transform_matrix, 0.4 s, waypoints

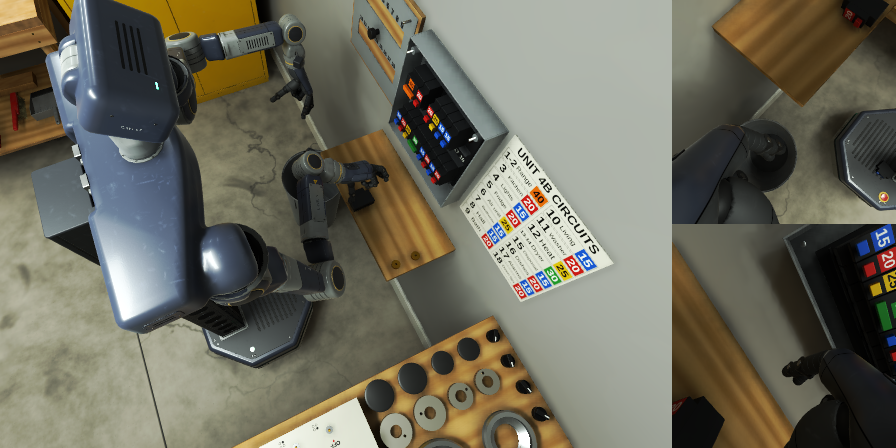R 501 -8 976, 29 -40 -87, 96 11 27, 96, tips 15 -13 123, 24 106 124, 6 106 126, -10 40 66, -21 39 60. L 402 357 998, -66 -8 -74, -71 38 59, 96, tips 15 12 123, 23 -104 125, 6 -106 125, -10 -40 66, -22 -39 59. Base. Camera 141 -443 1989, 20 34 -92, 90 -44 3
right matrix: 0.014 0.957 0.289 0.501 0.910 0.107 -0.400 -0.008 -0.414 0.269 -0.870 0.976; gripper: 0.096; thumb: 0.015 -0.013 0.123; index: 0.024 0.106 0.124; middle: 0.006 0.106 0.126; ring: -0.010 0.040 0.066; little: -0.021 0.039 0.060
left matrix: -0.230 -0.712 -0.663 0.402 -0.923 0.375 -0.083 0.357 0.308 0.593 -0.744 0.998; gripper: 0.096; thumb: 0.015 0.012 0.123; index: 0.023 -0.104 0.125; middle: 0.006 -0.106 0.125; ring: -0.010 -0.040 0.066; little: -0.022 -0.039 0.059
base: 0.000 0.000 0.000

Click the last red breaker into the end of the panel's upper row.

right matrix: 0.036 0.999 -0.022 0.496 0.817 -0.042 -0.576 0.014 -0.576 0.003 -0.817 0.948; index: 0.024 0.105 0.125; ring: -0.010 0.040 0.065; little: -0.021 0.039 0.059
left matrix: -0.230 -0.713 -0.663 0.402 -0.923 0.375 -0.083 0.357 0.308 0.593 -0.744 0.999; index: 0.023 -0.106 0.125; middle: 0.006 -0.107 0.125; little: -0.021 -0.039 0.059
